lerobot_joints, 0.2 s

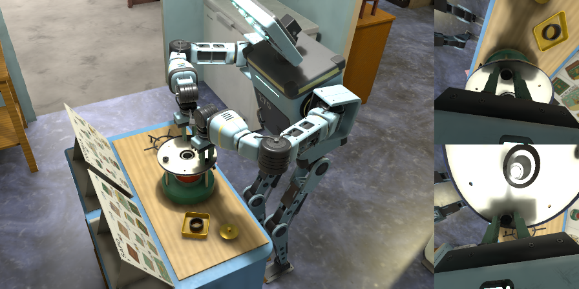R joints 111 27 -92 105 93 -88 -11, 438 -80 206, 0 0 -100, 100 -1 0, 31. L joints 113 26 -95 106 -86 86 3, 436 79 206, 0 0 -100, 97 24 0, 31. Torso joints 474. Base. Camera 937 1118 1247, -36 -68 -64, -89 45 2
{"right_j1.pos": 110.8, "right_j2.pos": 26.9, "right_j3.pos": -92.4, "right_j4.pos": 105.4, "right_j5.pos": 93.0, "right_j6.pos": -88.1, "right_j7.pos": -10.9, "right_grip.pos": 28, "left_j1.pos": 113.1, "left_j2.pos": 26.5, "left_j3.pos": -95.1, "left_j4.pos": 105.7, "left_j5.pos": -85.8, "left_j6.pos": 86.1, "left_j7.pos": 2.8, "left_grip.pos": 28, "t1.pos": 474.0, "forward.pos": 0.0, "left.pos": 0.0, "turn_left.pos": 0.0}

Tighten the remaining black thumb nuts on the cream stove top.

{"right_j1.pos": 110.3, "right_j2.pos": 26.8, "right_j3.pos": -91.7, "right_j4.pos": 105.2, "right_j5.pos": 92.7, "right_j6.pos": -88.9, "right_j7.pos": -37.9, "right_grip.pos": 28, "left_j1.pos": 113.6, "left_j2.pos": 26.4, "left_j3.pos": -95.6, "left_j4.pos": 105.6, "left_j5.pos": -85.4, "left_j6.pos": 85.8, "left_j7.pos": 29.2, "left_grip.pos": 28, "t1.pos": 473.4, "forward.pos": 0.0, "left.pos": 0.0, "turn_left.pos": 0.0}
